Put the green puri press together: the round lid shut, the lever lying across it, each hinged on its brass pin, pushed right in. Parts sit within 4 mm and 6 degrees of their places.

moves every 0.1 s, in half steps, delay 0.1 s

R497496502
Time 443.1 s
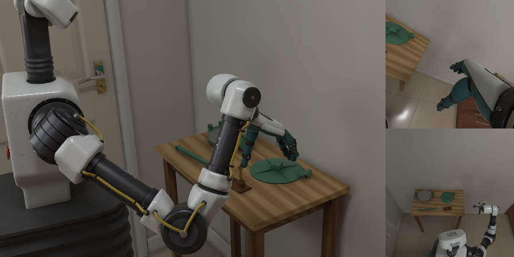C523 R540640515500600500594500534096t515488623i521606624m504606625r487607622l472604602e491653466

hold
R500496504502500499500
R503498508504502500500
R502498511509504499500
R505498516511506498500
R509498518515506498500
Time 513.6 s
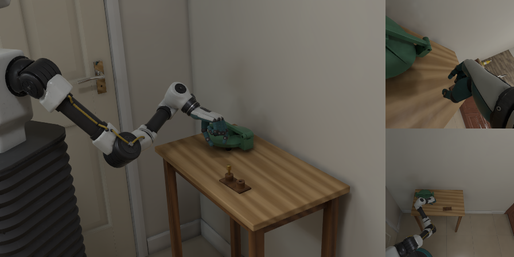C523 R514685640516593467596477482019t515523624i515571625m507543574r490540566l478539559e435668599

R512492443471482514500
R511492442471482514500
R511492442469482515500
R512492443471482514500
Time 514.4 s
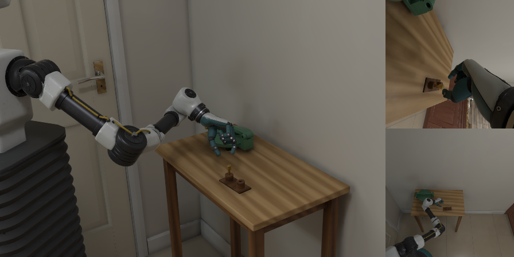C523 R520683615511575434599496513019t515523624i515571625m507543574r490540566l478539559e444655579

R501494483490494504500
hold
hold
hold
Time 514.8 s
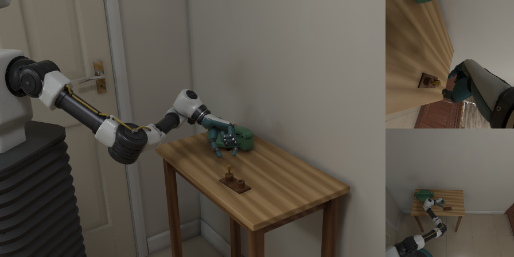C523 R520683611512571430599500516019t515523624i515571625m507543574r490540566l478539559e445651575

hold
R500512493
R502526485
R503530482
R502528485
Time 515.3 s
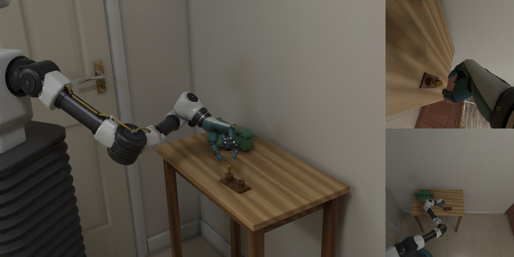C523 R521686610512571430599500516019t515523624i515571625m507543574r490540566l478539559e444652574

R500526488
R501520490
R499510494
hold
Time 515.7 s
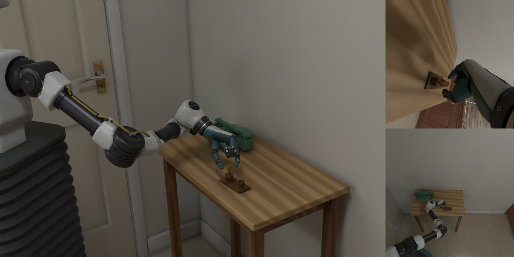C523 R522692607512571430599500516019t515523624i515571625m507543574r490540566l478539559e443653573

hold
Rt500504500i500495500
hold
Rt500504500i500495500
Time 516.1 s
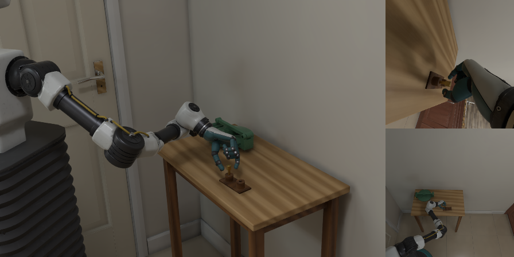C523 R521692607512571430599500516016t515525624i515569625m507543574r490540566l478539559e443653572

Rt499503500i500495500
Rt499503500i500495500
Rt500503500i501495500
Rt500503500i500495500
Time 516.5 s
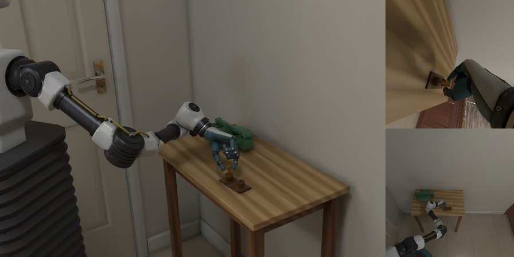C523 R522692607512571430599500516009t515529624i515563625m507543574r490540566l478539559e443653572

Rt500503500i500495500
Rt500503500i500495500
Rt501500500i500498499
Rt501506499i501494498m500500499r500500499l501500499
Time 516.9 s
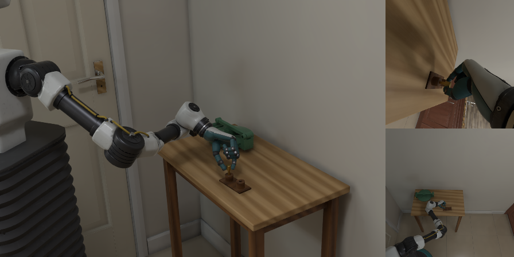C523 R522692607512571430599499516006t515531624i516559626m507544574r490540566l478539559e443653572

Rt501511497i502489496m500500497r500500497l501500497
Rt501515495i502487495
Rm500500497r500500497
Rt501514496i502486495m500500497r500500497l501501497
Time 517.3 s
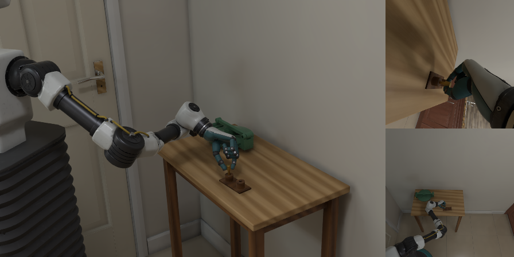C523 R522692607512571430599500516004t515532624i516558625m507544572r490540563l479539557e443653572

Rm500500497
Rm500500497r500500497
Rm500500497r500501497l500500498
R499496498501500502500
R499496498504500502500m500500497r500501498l500500498
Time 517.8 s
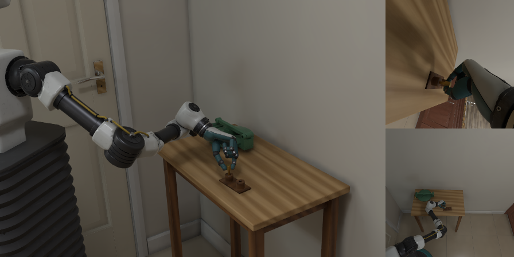C523 R522692607512571430599499516004t515532624i516558625m507544568r490540559l479540554e443653572

R500494500505500504500
R500492500505500504500m500500497r500501498l500501499
R499488498504500502500
R499480498504500502500
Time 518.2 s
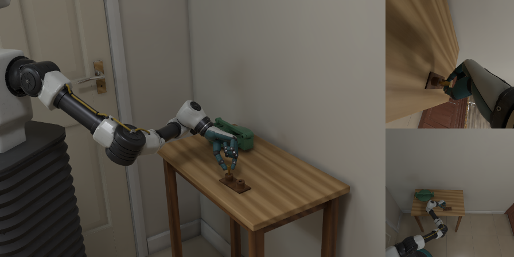C523 R522692607510573433599502516004t515532624i516558625m507544565r490541557l479540552e444650571

R499466498503500501500m500501499r499502499l500501499
R497456499
R497454499
R498460501
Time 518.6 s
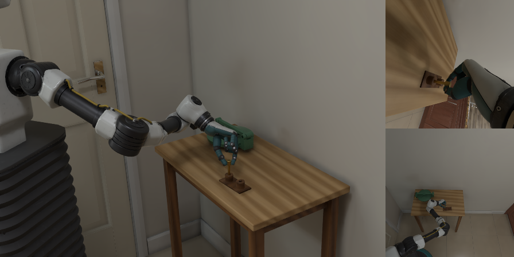C523 R522687606510574434599502517004t515532624i516558625m507545563r490543556l478541551e449640567

R498476501e524430497
R497490502e511464498
Re502492499
hold
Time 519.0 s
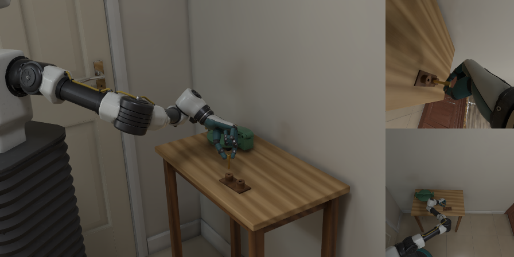C523 R522682607510574434599502516004t515532624i516558625m507545563r490543556l478542551e453626566

hold
R498496504505504497500
R496496509513508494500
R496496517520512490500e494522501
